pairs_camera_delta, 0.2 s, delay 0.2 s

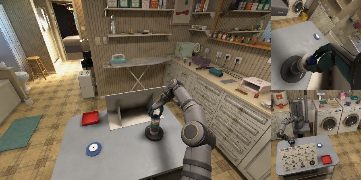R 126 158 738, 0 86 51, -97 12 -20, 35, tips 13 15 105, 18 63 105, 3 63 105. Base. Camera 1537, 0 -86 -51

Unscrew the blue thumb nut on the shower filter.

position x=+0 y=+0 z=+0 rotation rx=+0.0 ry=+34.9 rz=+20.8 grip=+1 thumb thumb_x=+0 thumb_y=+0 thumb_z=+0 index index_x=+0 index_y=+0 index_z=+0 middle middle_x=+0 middle_y=+0 middle_z=+0
